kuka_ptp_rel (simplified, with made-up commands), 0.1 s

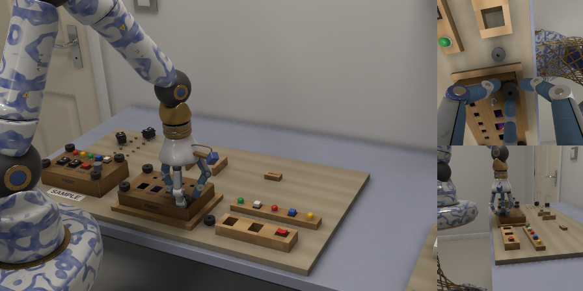R joints 28 16 -1 130 0 34 -171, 356 -168 88, 0 0 -100, -78 63 0, 34, tips 0 -25 146, 22 12 146, -22 12 147. Torso joints 534. Base. Camera -592 -832 766, 77 46 -44, 48 -87 -7

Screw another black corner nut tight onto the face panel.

PTP_REL {A1 -0.07, A2 0.01, A3 -0.03, A4 -0.01, A5 -0.01, A6 0.00, A7 0.05}
GRIP(34.2)
